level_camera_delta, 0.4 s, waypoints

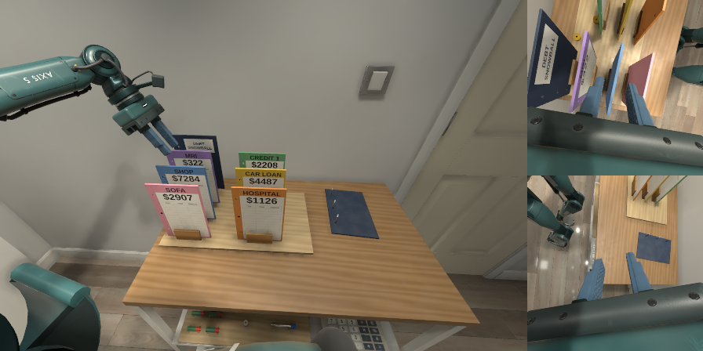R 441 155 147, -56 79 25, -18 -41 90, 32. L -248 253 463, 45 89 -2, -5 0 -100, 32. Base. Head 17 37. Camera 1337, 0 60 80, 100 0 0

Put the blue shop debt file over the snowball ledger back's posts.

R491559509483538558500 L500500500500500500500 E499499
